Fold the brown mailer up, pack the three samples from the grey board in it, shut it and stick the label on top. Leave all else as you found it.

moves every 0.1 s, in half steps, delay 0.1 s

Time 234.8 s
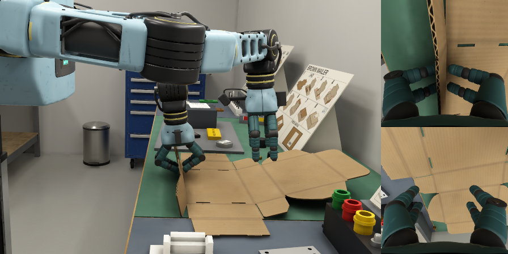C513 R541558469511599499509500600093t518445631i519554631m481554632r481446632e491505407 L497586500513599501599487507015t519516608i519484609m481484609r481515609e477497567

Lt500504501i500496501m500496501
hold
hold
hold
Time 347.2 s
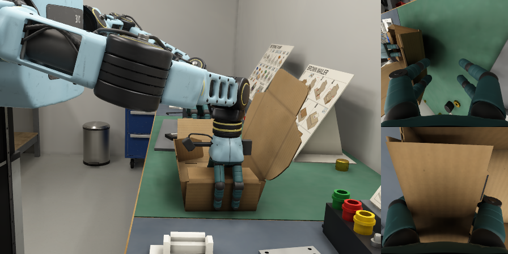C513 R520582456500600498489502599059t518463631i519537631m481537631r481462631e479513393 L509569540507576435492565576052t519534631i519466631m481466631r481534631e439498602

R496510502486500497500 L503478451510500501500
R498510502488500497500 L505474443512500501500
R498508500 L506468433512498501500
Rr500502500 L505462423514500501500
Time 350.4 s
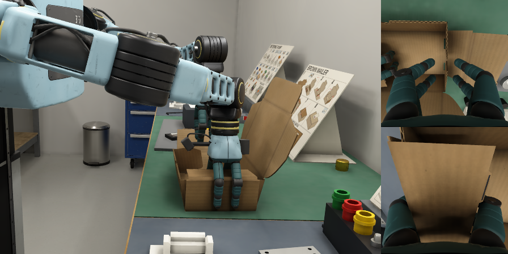C513 R520583457502599486489514598058t518463631i519537631m481538631r481463631e481512399 L512563506500600500489500599035t519526631i519475631m481475631r481525631e480520574

L498520502i500501500
Rm500499500 L499538506t500496499i500507498m500506499r500493499
L499552508t500495500i500505500m500504500r500496500
Rt501501499 L499552506i500505500m500504500r500495500
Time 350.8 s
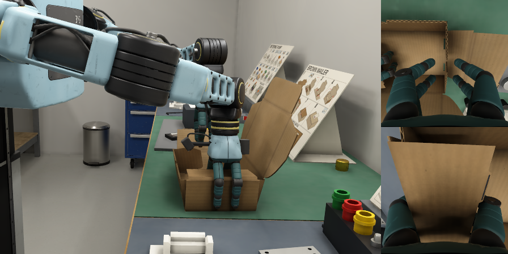C513 R520583457502599487489514599058t518463631i519537631m481538631r481463631e481512399 L512565506500600500489500599032t519525631i519476631m481476631r481524631e479521574

L498548504t500496501i500503501m500504501r500496501
Rm500499500 L498542500t500498499i500504499m500504499r500496499
Ri500502500r500501499 L498540500t500492497i500513496m500513496r500487496
L500536498t500498499i500503499m500503499r500497499
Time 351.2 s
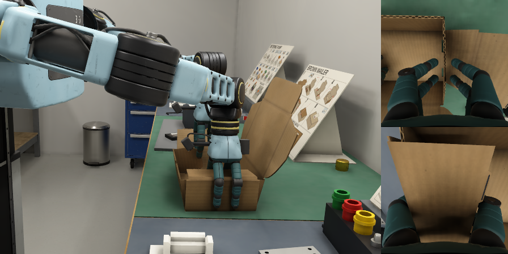C513 R520583457502599487489513599058t519463630i519537631m481537631r481463631e481512399 L512574507500600500489500599020t519519630i519482631m481482630r481518631e477524575

Rt499500500 L498526500t500493499i500510497m500510497r500490497
Rm500499500r500501500 L498514498t500500502i500497502m500497502r500503502
Lt500498500i500505499m500505499r500495499
Rt500500501 Lt500499501i500499502m500499502r500501502
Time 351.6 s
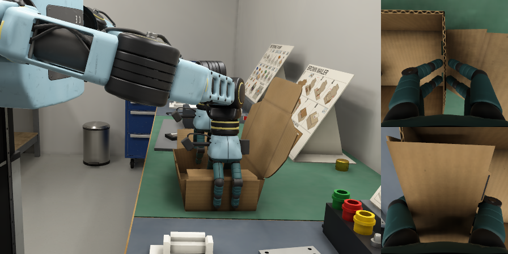C513 R520583457502599487489514598058t519463630i519537631m481537631r481463631e481512399 L512578507500600500489500599009t519514630i519489629m481488629r481511629e477525575

L500500498t500497501i500501502m500501502r500499502
Li500501502m500501502r500499502
Lt500496501i500503501m500503501r500497501
Rr500501501 Lt500495500i500505500m500504500r500495500
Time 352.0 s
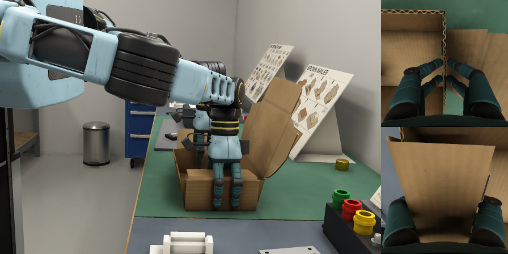C513 R520583457502599487489514598059t519462631i519537631m481537631r481463631e481512399 L512578507500600500489500599005t519511631i519490631m481489631r481510631e477525575

Lt500494500i500505500m500505500r500495500
Lt500499500i500501500m500505500r500499500
Rt500501500 Lt500493496i500510495m500509495r500490495
Lt500487493i500520489m500518490r500480489
Lt500482490i500527483m500525484r500473483
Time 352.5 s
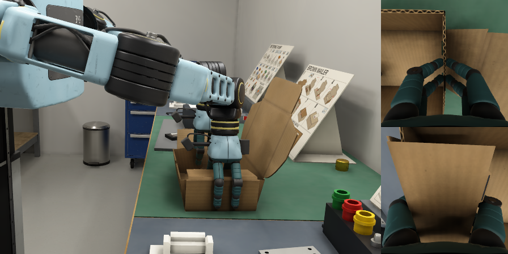C513 R520583456502599486489514598058t519463631i519537631m481537631r481463631e481512399 L512578507500600500489500599000t519507631i519493631m481493631r481508631e477525575

Rt500501500
Rm500499501 Lt500484491
hold
Rt500501500
Ri500502501
L500504496
R498506498t500496500i500506501m500503500r500497500 L500508496
R498496502504500502500i500507501m500504500r500496500 L499514494
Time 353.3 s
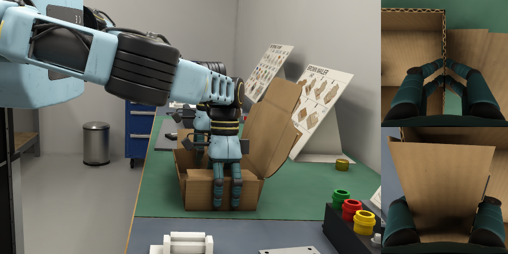C513 R520583457502599487489514598058t519463631i519537631m481537631r481463631e481512399 L512579507500600500489500599000t519507630i519494631m481493631r481506631e477525575

R499484506508500501500t500494500i500510500m500507500r500494499 L500518496
R501470510518500502500t500491500i500514500m500511500r500491500
R503460512526500501500t500493500i500507499m500507500r500491499
R505458512534500503500t500491499i500507499m500509499r500488499 L498514500
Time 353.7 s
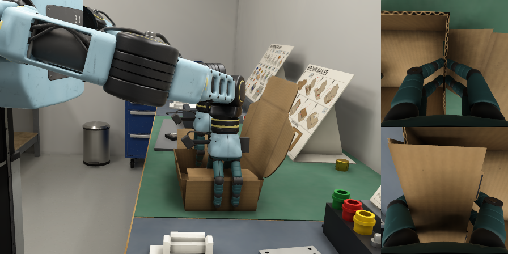C513 R520580458501600492489508599077t519454631i519548632m481545632r481455631e481512396 L512579506501600500489500599000t518507630i519494630m481493630r481506630e477526574

R505458510539500504500t500494500m500507500r500489499
R507460505541500504500t500494500i500504500m500506500r500493500
R506460501541500504500t500496500r500499500
R508462497541500504500r500501501
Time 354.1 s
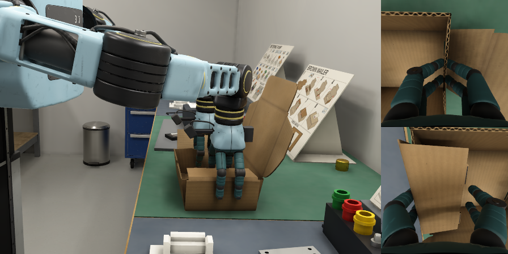C513 R520574459499599510489490599090t519446631i519552631m481552631r481444630e479512390 L512579505501600500489500599000t518507630i519494630m481493630r481506630e477526574

R508462495541500504500t500498500i500502500m500502500r500500501
R507464493541500506500t500498500i500502500
R507464493539500504500t500499501
R506474495528500503500t500501501
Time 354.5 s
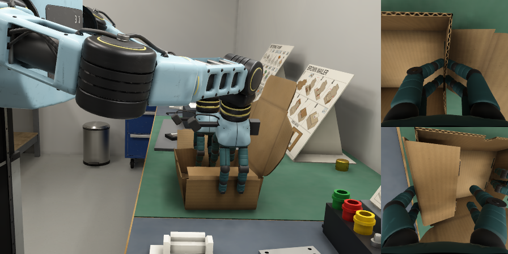C513 R522568459497594535490465593097t519442631i519555631m481555631r481443631e473514381 L512579505501600500489501599000t518507630i519494630m481493630r481506630e477526574

Rt500502500r500503500
Rt500503501i500495501m500496501r500506502
Rt500508501i500487501m500488501r500513502
Rt500512501i500481501m500482501r500518502
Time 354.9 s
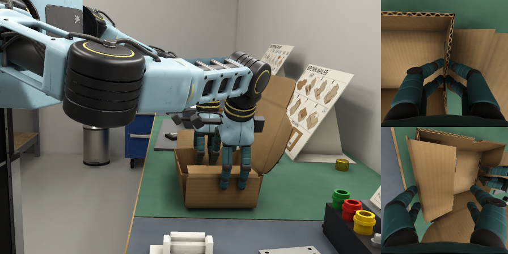C513 R522565459496590544490456589095t519443631i519555631m481554632r481444631e472515379 L512579505501600500489500599000t518507630i519494630m481493630r481506630e477526574

Rt500508501i500487501m500487501r500514501
Rt500505500i500493500m500493500r500509500
Rt500503499i500498499m500498499r500506499
Ri500501499m500501499r500504499 Lt501485493r499476485
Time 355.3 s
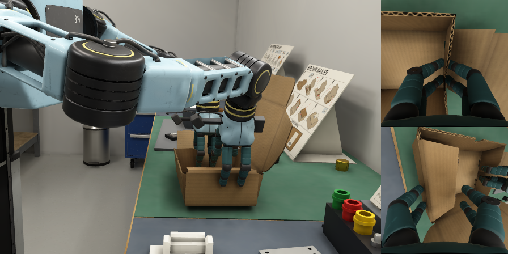C513 R522565458496590544491456589068t519454632i519538633m481539633r481455633e472515379 L512579505501600500489501599000t518507630i519494630m481493630r481506630e477526574

R500502500498500500500t500499499i500504499m500504499r500501499 L498514504
R500506498496500500500i500507499m500506499r500499499 Li499524485r499476485
R500508496494500499500t500497499i500508499m500508499r500497499
R501508494494500499500t500499500i500500499m500501500r500499500
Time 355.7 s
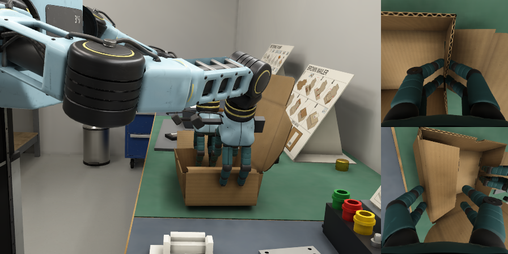C513 R522565458496590543491457590073t519453631i519543631m481543632r481454631e472515379 L512579505501600500489501599000t518507630i519494630m481493630r481506630e477526574

R501508494492500499500t500505500i500491500m500492500r500507500 Lt501485493i499524486m499523486r499476486
R501508494492500499500t500508501i500487500m500488500r500511501 L498514504
R501508494490500499500t500508500i500489500m500489499r500512500
R501510494490500499500t500509500i500489499m500489499r500513500
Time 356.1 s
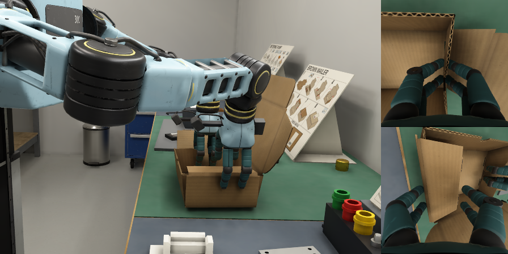C513 R523567457496592539490460591065t519456631i519537631m481538631r481456631e472514380 L512579505501600500489500599000t518507630i519494630m481493630r481506630e477526574

R502510496486500499500t500510499i500488498m500488498r500514498
R502512496484500500500t500511499i500487498m500487498r500516498
R502512498482500498500t500512498i500486497m500486497r500517497
R504512496480500498500t500510499i500489498m500489498
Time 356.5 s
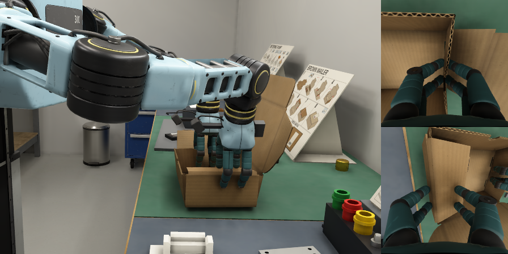C513 R523569455497595532490468594037t519469631i519522629m481523630r481470631e474513381 L512580505501600500489500599000t518507630i519494630m481493630r481506630e477526574

R504514498480500498500t500506500i500494500m500495500r500508499
R504518498480500498500t500502500i500498500r500505499
R504526500478500498500t500499500i500501500m500501500r500499500
R504532500478500496500t500497500i500503500m500503500r500497500 L498514504t502486493i499524486m499523486r499477486
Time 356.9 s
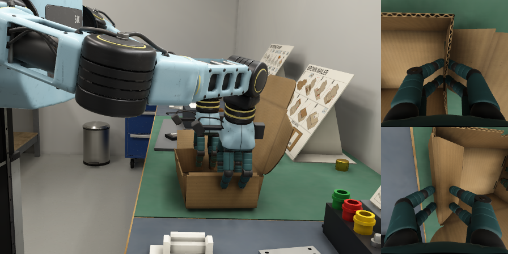C513 R523571454498597523490477597025t519476630i519516629m481517629r481476630e475513384 L512580505501600500489500599000t518507630i519494630m481493630r481506630e477526574

R504536500480500496500 Li499524485m499523486r499477486
R502538498482500498500t500500501i500504502m500504502r500498501 Li499524485m499523486r499477486
R502532496490500499500t500505500i500495500m500495500r500508499 Li499524485m499524486r499477486
R501526492498500500500 Li499524486m499524486r499477486
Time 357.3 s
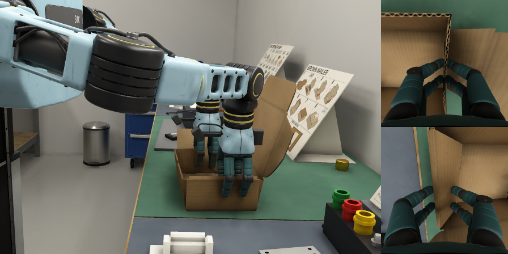C513 R524576454500599511490489599031t519474631i519520629m481521629r481474630e478513388 L512580506501600500489500599000t518507630i519494630m481493630r481506630e477526574

R503522488506500501500 Li499524486m499524486r499477486
R502520484512500503500 Li499524486m499524486r499477486
R502520480514500503500 Li499524485m499524485r499477486
R504520478516500502500 Li499524485m499524485r499477486
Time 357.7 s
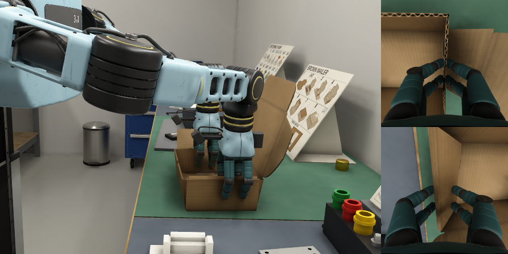C513 R524576454499599514489486598028t519476630i519520630m481520630r481477630e477513387 L512580506501600500489501599000t518507630i519494630m481493630r481506630e477526574

R504520478516500502500e483508473 Li499524486m499524486r499477486
R504518476514500503500 Li499524486m499524486r499477486
R502518478514502503500r500502500 Li499524486m499524486r499477486
R502520480512502503500i500489498 Li499524486m499524486r499477486
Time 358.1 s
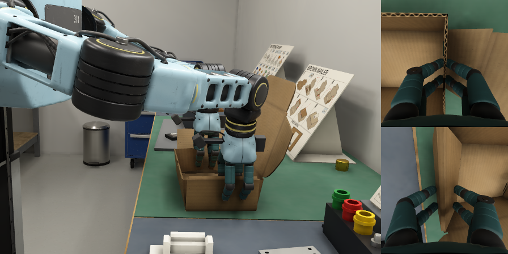C513 R524577453498597524489476596030t519478630i519524631m481524631r481480629e474515383 L512580506501600499489501599000t518507630i519494630m481493630r481506630e477526574

R502520484510502503500 Li499524486m499524486r499477486
R503520486508500501500m500487498r500501500 Li499524486m499524486r499477486
R503518486504500502500t500501500i500485497m500485497r500502500 Li499524486m499524486r499477486
Rt500502499i500483496m500484496r500503499 Li499524486m499524486r498477486
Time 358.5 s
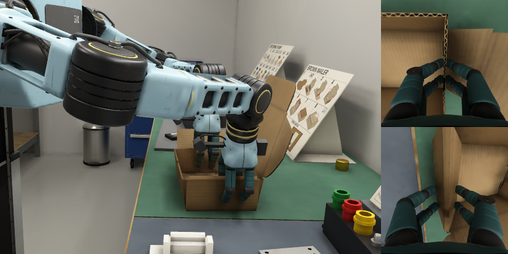C513 R524577452497595532490467594032t519478630i519527631m481527631r481482629e472516380 L512580506501600499489501599000t518507630i519494630m481493630r481506630e477526574

R501518488t500503499i500482496m500482496r500504499 Li498524486m498524486r498477486
Rt500503499i500481495m500481495r500505498 Li498524486m498524486r498477486
Rt500503499i500479494m500480494r500506498 Li498524486m498524486r498477486
Rt500503499i500478494m500479494r500507498 Li498524486m498524486r498477486
Rt500503499i500477493m500478493r500508497 Li498524486m498524486r498477486
